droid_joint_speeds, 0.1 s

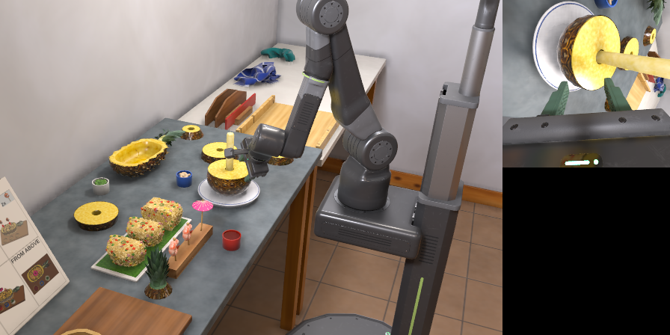R joints -42 33 130 -72 45 64, 403 80 974, 44 -51 -74, 51 -53 68, 53. Torso joints 514. Base. Camera -131 1545 1807, 29 -83 -47, -93 -35 4

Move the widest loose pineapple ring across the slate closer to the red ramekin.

[0.98, -0.41, -0.01, 0.49, -0.81, -1.73, 0.39, 0.000, 0.000, 0.000, 0.00]
